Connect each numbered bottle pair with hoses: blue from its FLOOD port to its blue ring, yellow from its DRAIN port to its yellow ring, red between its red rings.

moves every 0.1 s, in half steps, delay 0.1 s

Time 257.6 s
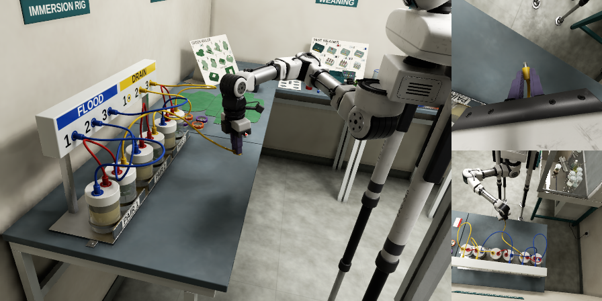C528 R519627495514599505557496418013e577568553

R458378517498424518500e512462497
R456380517502424520500e507466495
R448390518506424519500e497474492
R436406520508424519500e487484489
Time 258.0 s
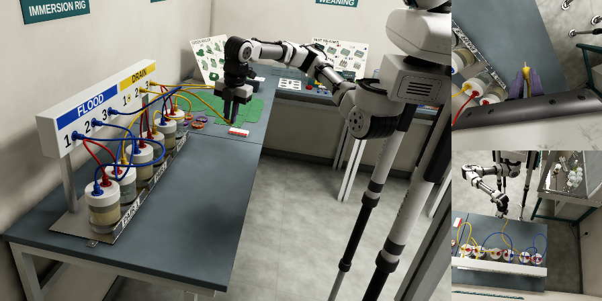C528 R510602499496600508591506460013e580561553

R420426521512424517500e476490487
R404448525516424518500e468496484
R388468527520426518500e457500479
R376484528522426518500e451510477
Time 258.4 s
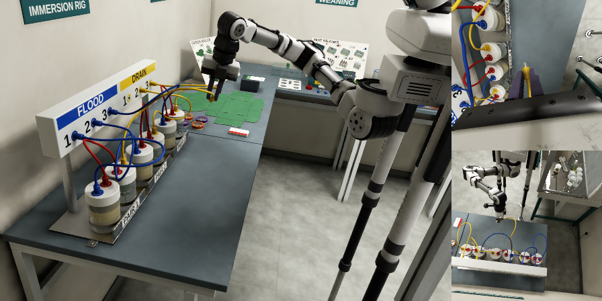C528 R493587504480597510597519515013e575558550

R369494529524428517500e451512476
R367498530528428517500e448512472
R370502529532430518500e450512472
R374512527534430518500e455518473
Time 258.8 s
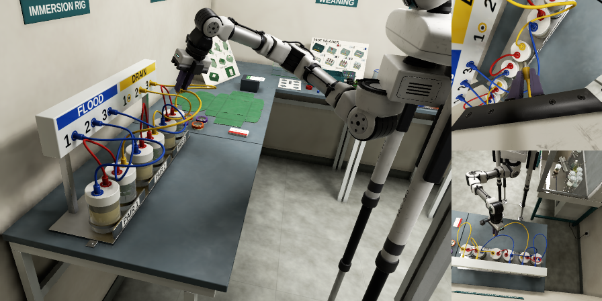C528 R466585510464592511573521565013e564560544

R384528526534436516500e461524476
R394544524534442514500e465532480
R412550520530454513500e470532483
R433550514521466510500
